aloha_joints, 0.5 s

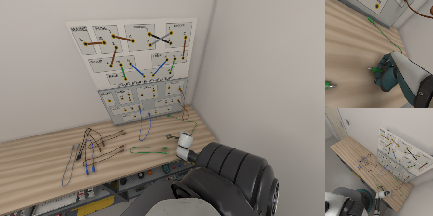R joints -29 31 104 -11 -62 80, 266 -459 1, 0 -1 -100, 54 -84 1, 1, tips 18 35 106, 20 56 108, 6 45 63, -10 43 56, -22 42 51. Torso joints 462. Base. Head -43 43. Camera 49 -62 750, 54 -50 -68, -68 -73 0
[-0.510, 0.546, 1.821, -0.185, -1.076, 1.398, 0.01, 0.018, 0.035, 0.106, 0.020, 0.056, 0.108, 0.006, 0.045, 0.063, -0.010, 0.043, 0.056, -0.022, 0.042, 0.051, 0.462, 0.000, 0.000, 0.000, -0.753, 0.748]

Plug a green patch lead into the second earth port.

[-0.581, 0.532, 1.861, -0.222, -1.063, 1.435, 0.06, 0.018, 0.031, 0.107, 0.020, 0.061, 0.108, 0.006, 0.044, 0.063, -0.010, 0.043, 0.056, -0.021, 0.042, 0.051, 0.462, 0.000, 0.000, 0.000, -0.755, 0.748]
